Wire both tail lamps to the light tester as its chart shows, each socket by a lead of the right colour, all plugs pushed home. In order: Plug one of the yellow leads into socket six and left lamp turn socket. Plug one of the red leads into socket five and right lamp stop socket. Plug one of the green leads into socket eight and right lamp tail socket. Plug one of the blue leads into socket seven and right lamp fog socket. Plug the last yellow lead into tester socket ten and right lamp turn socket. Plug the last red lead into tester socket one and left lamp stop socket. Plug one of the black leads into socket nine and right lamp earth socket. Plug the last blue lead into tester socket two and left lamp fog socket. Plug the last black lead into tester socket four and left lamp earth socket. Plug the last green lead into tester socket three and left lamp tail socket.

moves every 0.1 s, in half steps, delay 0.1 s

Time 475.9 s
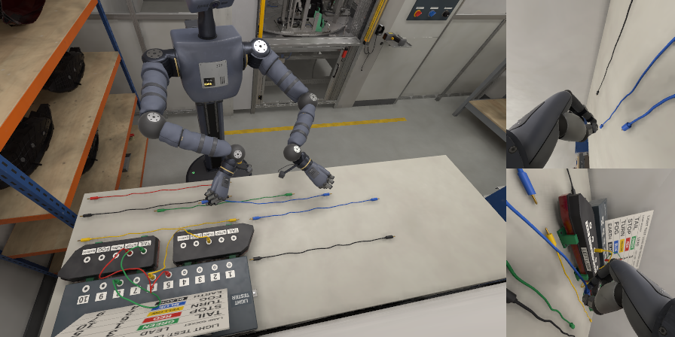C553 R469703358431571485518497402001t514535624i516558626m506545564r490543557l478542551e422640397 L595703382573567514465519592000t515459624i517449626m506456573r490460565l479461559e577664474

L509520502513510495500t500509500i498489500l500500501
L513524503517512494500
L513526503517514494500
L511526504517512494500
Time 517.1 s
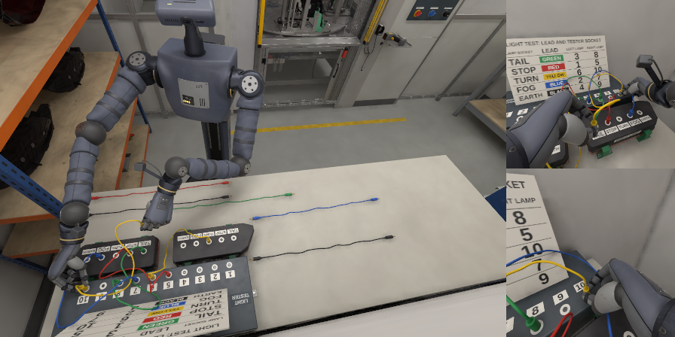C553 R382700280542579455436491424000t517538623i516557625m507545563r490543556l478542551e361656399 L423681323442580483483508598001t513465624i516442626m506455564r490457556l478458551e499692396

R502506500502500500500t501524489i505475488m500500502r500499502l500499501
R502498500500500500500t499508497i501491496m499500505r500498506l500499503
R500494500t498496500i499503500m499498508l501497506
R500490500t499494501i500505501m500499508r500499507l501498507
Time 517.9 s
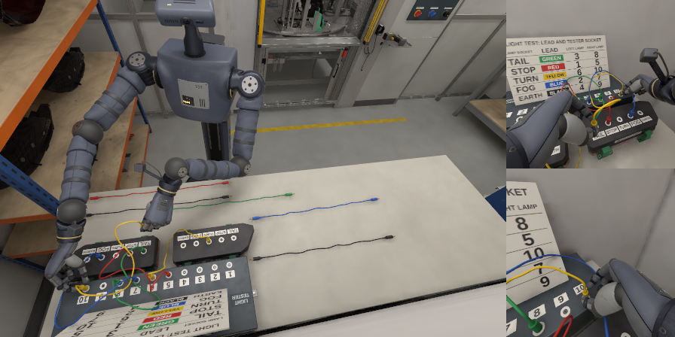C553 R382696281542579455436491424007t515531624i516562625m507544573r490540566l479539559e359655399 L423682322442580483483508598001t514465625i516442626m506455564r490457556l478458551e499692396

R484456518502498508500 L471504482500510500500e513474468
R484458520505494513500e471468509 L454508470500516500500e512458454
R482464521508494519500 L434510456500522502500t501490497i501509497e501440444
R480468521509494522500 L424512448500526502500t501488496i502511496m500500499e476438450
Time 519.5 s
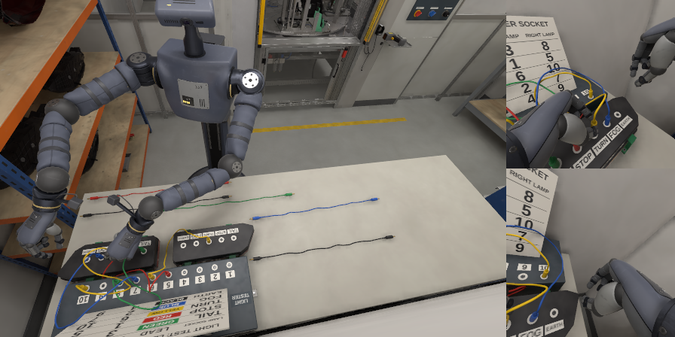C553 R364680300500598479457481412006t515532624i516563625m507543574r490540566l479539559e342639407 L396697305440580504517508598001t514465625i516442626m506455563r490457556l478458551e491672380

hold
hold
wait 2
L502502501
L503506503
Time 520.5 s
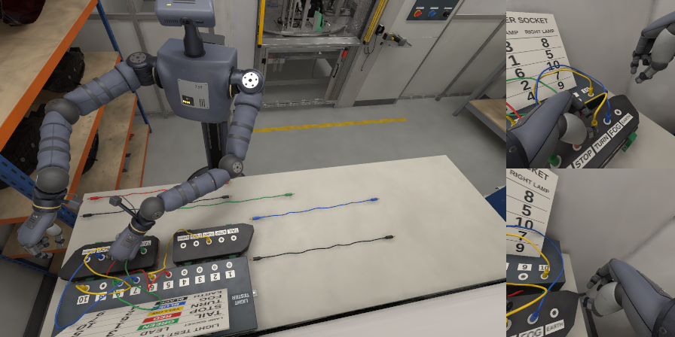C553 R364680300500598479457481412006t515532624i516563625m507543574r490540566l479539559e342639407 L397699306440580504517508598001t514465625i517442626m506455563r490457556l478458551e491673380

hold
Li501510497
Lt501488496i501512496
Lt502486496i502514495
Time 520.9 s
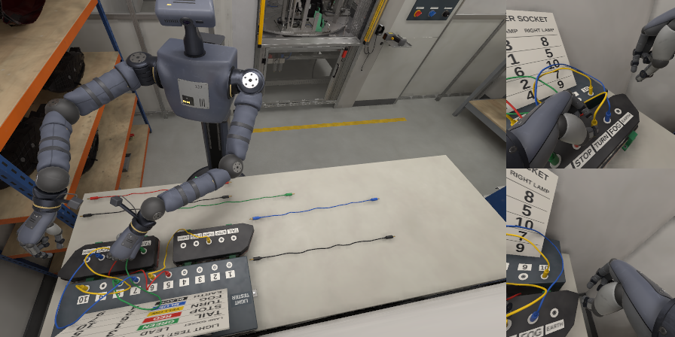C553 R364680300500598479457481412006t515532624i516563625m507543574r490540566l479539559e342639407 L397699306440580504517508598001t515465624i516442626m506455563r490457556l478458551e491673380

Lt502481494i503518493
L500506500t504472488i505528487m500500501r500500501l500500501
L500510500t505464482i506535480
L500512502i506535480
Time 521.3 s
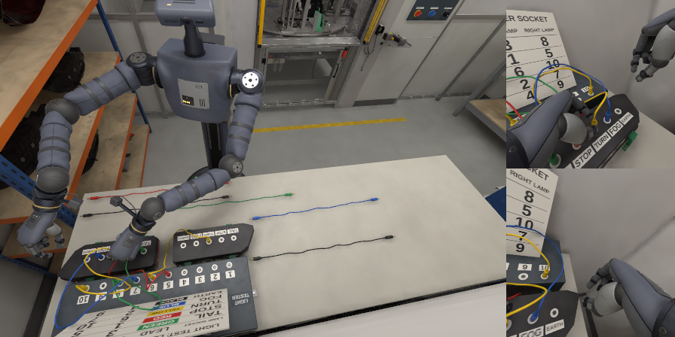C553 R364680300500598479457481412006t515532624i516563625m507543574r490540566l479539559e342639407 L397699306439579504517508598000t515464624i517443626m506455563r490457557l478458551e491673380

L502514500500500500500t505464482m500500499r500500499l500500499
L502516500
Li507536480
hold
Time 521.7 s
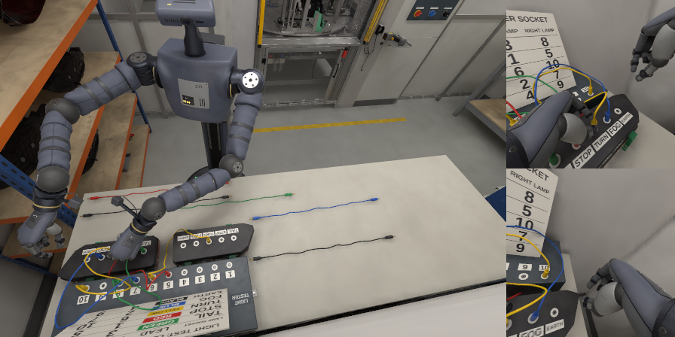C553 R364680301500598478457481412006t515532624i516563625m507543574r490540566l479539559e342639407 L397700306439579504517509598000t515463624i517443626m506455563r490457556l478458551e491674381

hold
L502508500t504469485i506532483
L500502500t503472488i505528487
L498496500t503475489i504526488
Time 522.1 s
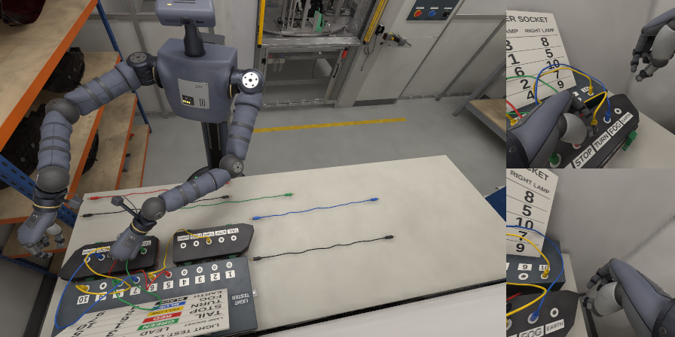C553 R364680301500598478457481412006t515532624i516563625m507543574r490540566l479539559e342639407 L397699306439579504517508598000t515463624i516443626m506455563r490457556l478458551e492674381

L496492501t503476491i504524490
Lt503480493i503520492
L496498501t502488496i501513495
L499504502t502489497i500511496
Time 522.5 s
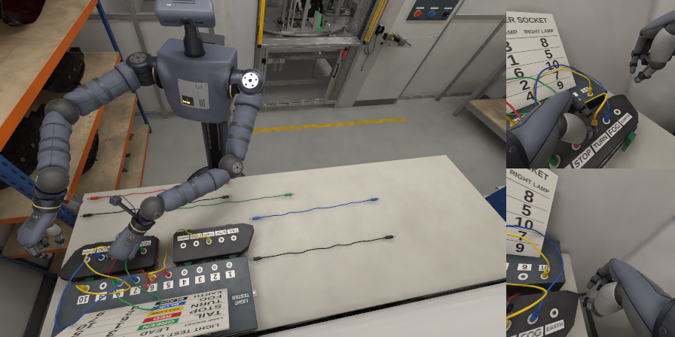C553 R364680300500598479457481412006t515532624i516563625m507543574r490540566l479539559e342639407 L396699306439579504517508598000t514464625i518442626m506455563r490457556l478458551e491673380

L500506500t502490497
hold
Lt502488496
Lt502486496i502513496
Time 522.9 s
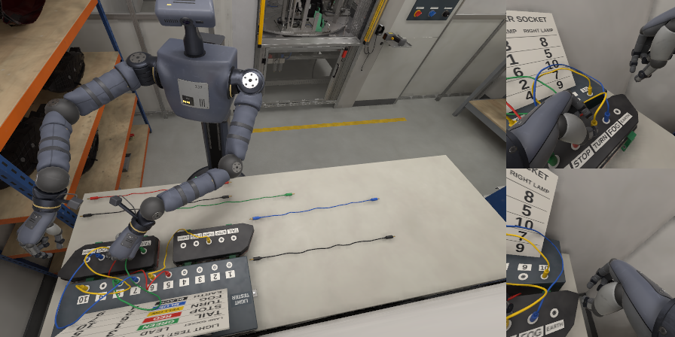C553 R364680300500598479457481412006t515532624i516563625m507543574r490540566l479539559e342639407 L396699306439579504517508598001t514465625i516442626m506455563r490457556l478458551e491673380

Lt502485495i502515495
Lt503482494i503518494
L500498502t503481493i504519492
L502494501t503480493i504520492
L503494503t503482494i502517493
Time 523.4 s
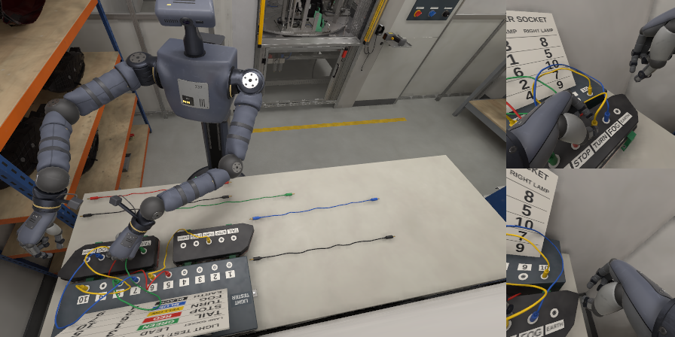C553 R364680300500598479457481412006t515532624i516563625m507543574r490540566l479539559e342639407 L396699307440580504517508598000t514464625i519443626m506455563r490457556l478458551e491673380

L505498503t503488497i498511496
L503504503t503490498i497509497
L500508502t504489497
Li501510497m500500501l501500501
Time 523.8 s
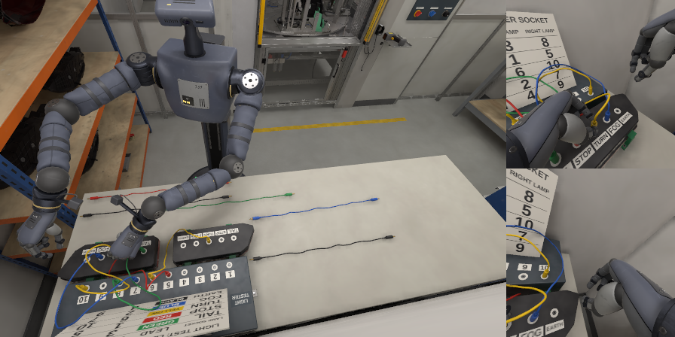C553 R364680300500598479457481412006t515532624i516563625m507543574r490540566l479539559e342639407 L397699307439579504517508598001t513465625i516443626m506455563r490457556l478458551e492674381

Lr500500501
Lt503487496i502513496
Lt503485496i502515495
Lt503483494i502517493m500500499r500500499
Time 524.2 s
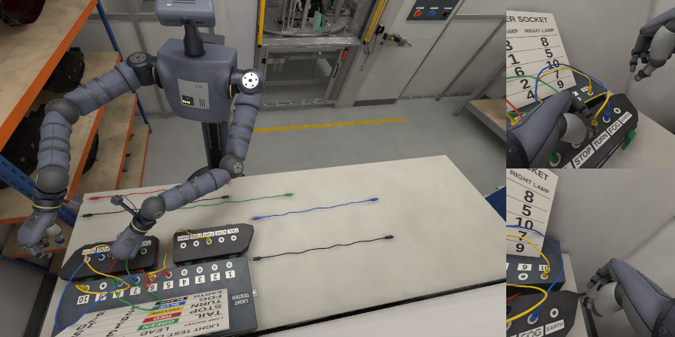C553 R364680300500598479457481412006t515532624i516563625m507543574r490540566l479539559e342639407 L397699307439579504517508598001t514465625i517442626m506455564r490457557l478458551e492674381

L500498500t503481493i502519492l500500499
L500492498t504479492i503520492
L499494494t503481494i503517494
L500500490t503487496i501512496
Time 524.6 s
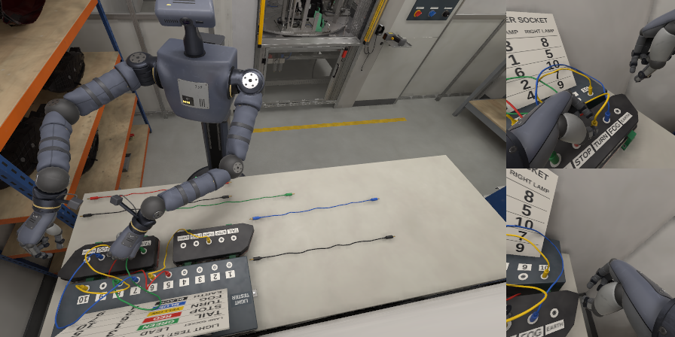C553 R364680300500598479457481412006t515532624i516563625m507543574r490540566l479539559e342639407 L397698307440580504517508598000t513464625i520443626m506455563r490457556l478458551e492674381

L501504494t503489497i497510496
L500506498l500500501
Lm500500501
Lt503488496i502512496
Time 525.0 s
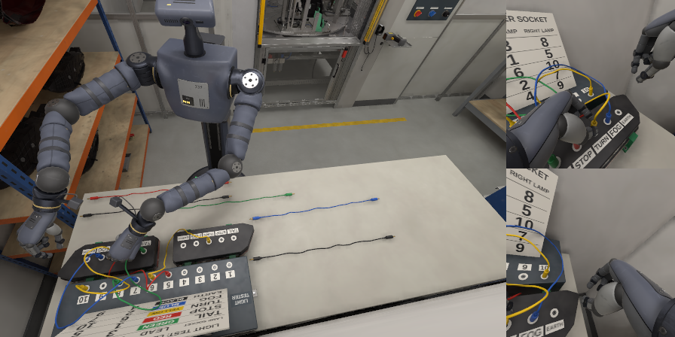C553 R364680300500598479457481412006t515532624i516563625m507543574r490540566l479539559e342639407 L396699305439579504517508598001t513465625i516442626m506455563r490457556l478458551e491673380

Lt503486496i502514496
Lt504484495i503516495
Lt504481494i503518493m500500499l501500500
L502498500t504479493i503520492
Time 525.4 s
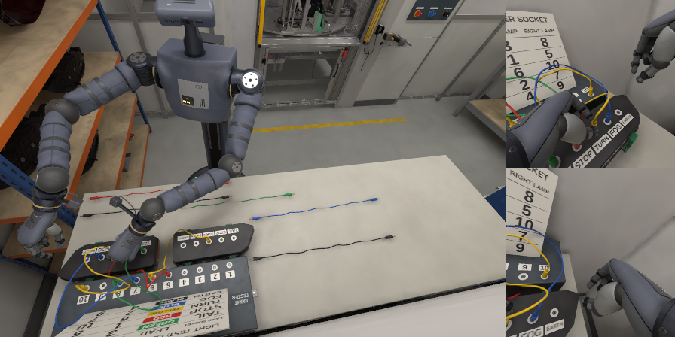C553 R364680300500598479457481412006t515532624i516563625m507543574r490540566l479539559e342639407 L396699305439579504517508598001t513465625i517443627m506455563r490457556l478458551e491673380

L502494501
L505494503t504481494i503517494
L507498504t503486496i502512496
L505504503t503488497i502511497
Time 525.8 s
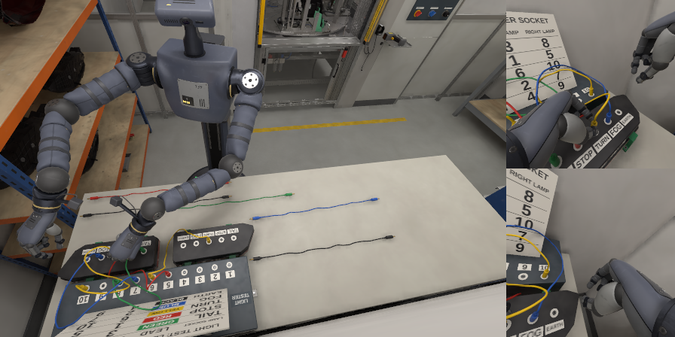C553 R364680300500598479457481412006t515532624i516563625m507543574r490540566l479539559e342639407 L397699306439580504517508598001t513465625i516443626m506455563r490457556l478458551e491673380

L500508502i502511496m500500501
hold
L500504500t503486496i502513496
Lt503484495i502514495
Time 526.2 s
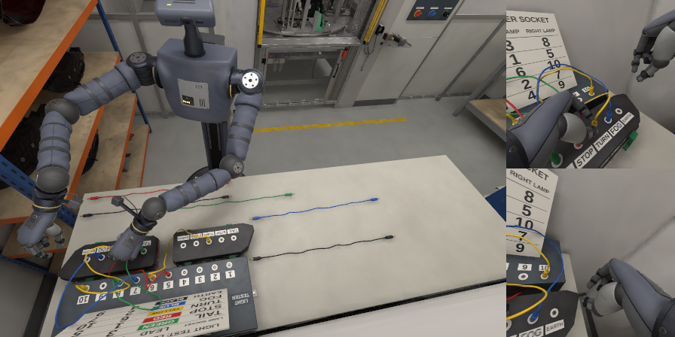C553 R364680300500598479457481412006t515532624i516563625m507543574r490540566l479539559e342639407 L398699306439579504517508598001t513465625i516443626m506455563r490457556l478458551e492674381

Lt503483494i503516494
Lt503480493i503519493m500500499
L498498500t503479493i503520492
L496490501t503478492i502521491
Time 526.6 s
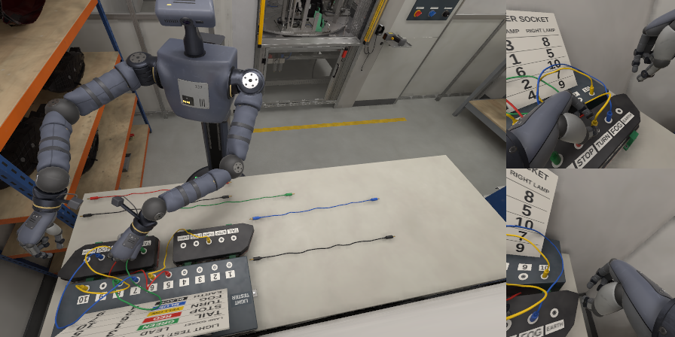C553 R364680300500598479457481412006t515532624i516563625m507543574r490540566l479539559e342639407 L398699306439579504517508598001t514464625i517443627m506455563r490457556l478458551e492674381

L496484501t503481494i501518493
L496482501t504487496i496512495
Lt506490497i495510496
Lm500500501
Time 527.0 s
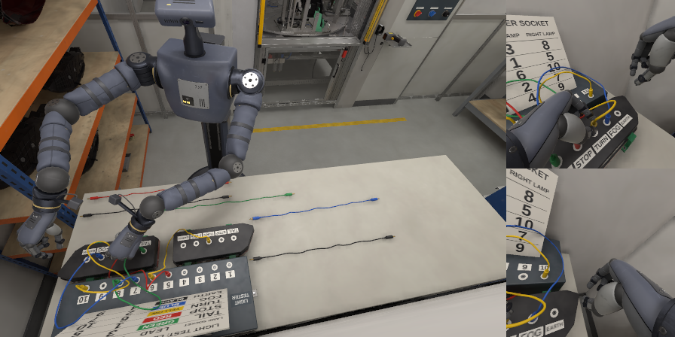C553 R364680300500598479457481412006t515532624i516563625m507543574r490540566l479539559e342639407 L397696306439579504517508598000t510464625i517443626m506455562r490457556l478458551e491673380

hold
Lr500500501
hold
hold
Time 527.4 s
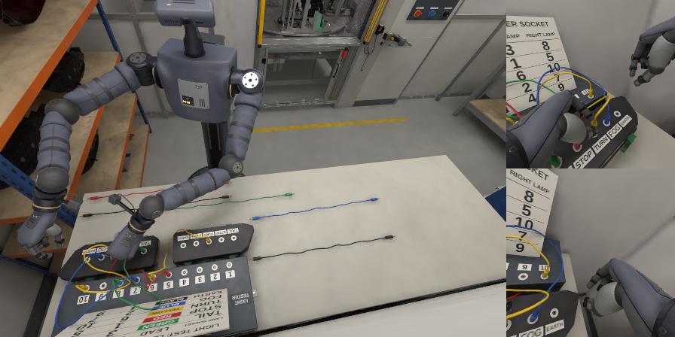C553 R364680300500598479457481412006t515532624i516563625m507543574r490540566l479539559e342639407 L397696306439579504517508598001t513465625i516443626m506455563r490457556l478458551e491673380

L500500500502500501500
L500500498506500501500
L499500496511500502500
L499500496515500503500
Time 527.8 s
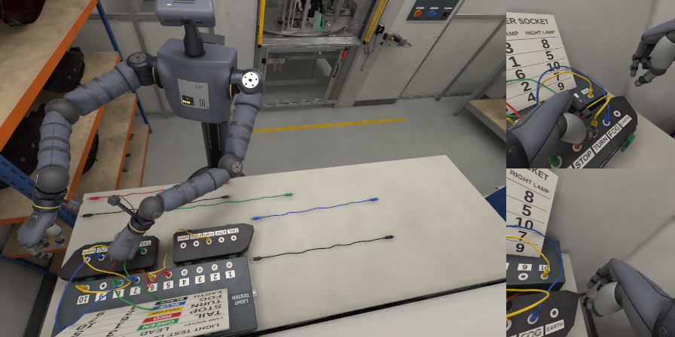C553 R364680300500598479457481412006t515532624i516563625m507543574r490540566l479539559e342639407 L397696306439579507517505598001t513465625i516443626m506455563r490457557l478458551e491672380

L499502496517500502500e493478489
L499500496513500501500
L501500498506500501500
L500498500
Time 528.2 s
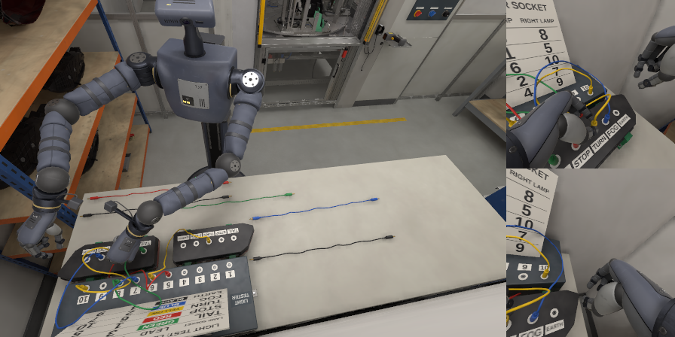C553 R364680300500598479457481412006t515532624i516563625m507543574r490540566l479539559e342639407 L396697305438577515517495598001t513465625i516443626m506455563r490457557l478458551e489668378

hold
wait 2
L500504500
L500508502
L499512502
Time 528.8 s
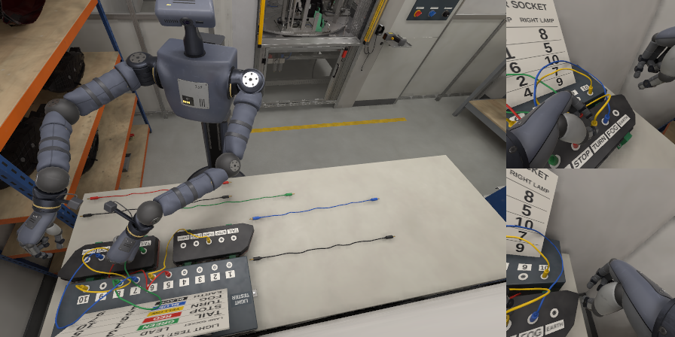C553 R364680300500598479457481412006t515532624i516563625m507543574r490540566l479539559e342639407 L396697305438577515517495598001t513465625i516443626m506455563r490457557l478458551e489668378

L500512502
L500512502e507496494
L500508500
L502506500502500500500t503487496i502513496
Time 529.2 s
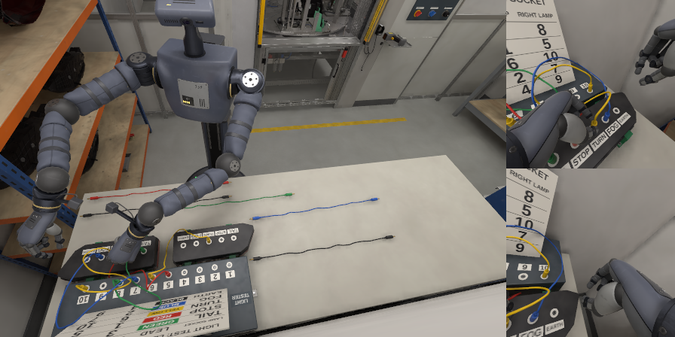C553 R364680300500598479457481412006t515532624i516563625m507543574r490540566l479539559e342639407 L396699306438577515517495598001t513465625i516443626m506455563r490457557l478458551e489669378

Lt503485495i502515495r499500499
Lt503483495i503516494
Lt503482494i503518493
Lt503479493i503520492m500500499
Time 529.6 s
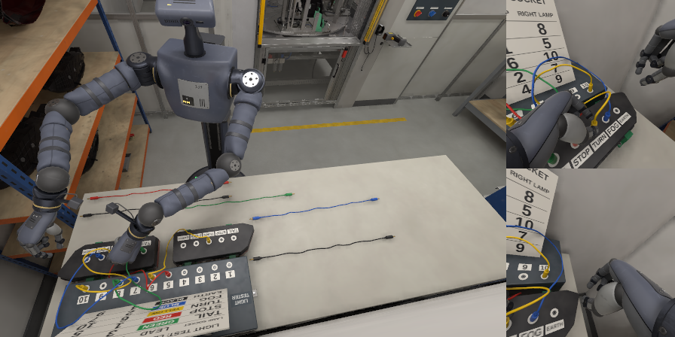C553 R364680300500598479457481412006t515532624i516563625m507543574r490540566l479539559e342639407 L396699306438577515517494598001t513465625i516443626m506455563r490457556l478458551e489668378

L500500502i502521492
L500496502
L500496502t504481494i501518493
L501498504t504487496i497513495l500500499
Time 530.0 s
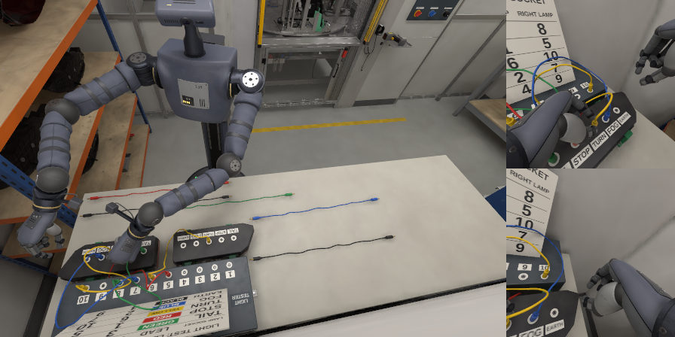C553 R364680300500598479457481412006t515532624i516563625m507543574r490540566l479539559e342639407 L396699306438577516517494598000t512464625i521444627m506455562r490457556l478458551e490668377

L501504504t505489497i497511496
L500508502m500500501l500501500
Li502512496l500500501
Lt504486496i502514495
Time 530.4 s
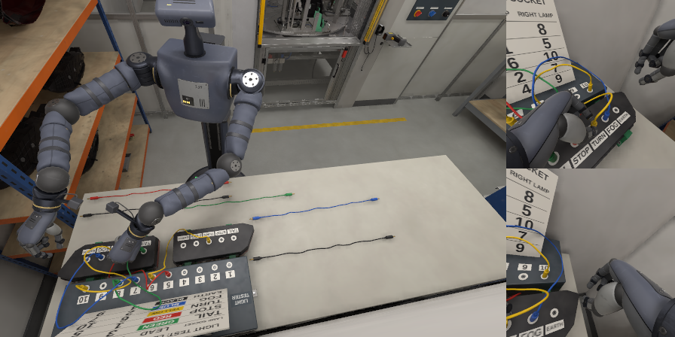C553 R364680300500598479457481412006t515532624i516563625m507543574r490540566l479539559e342639407 L396699306438577515517494598001t511465625i516443627m506455563r490457556l478458551e490668378

Lt505484495i503515494
Lt505482494i503517494l501500500
Lt505479493i503519493m500500499
L500500500t505478493i503521492
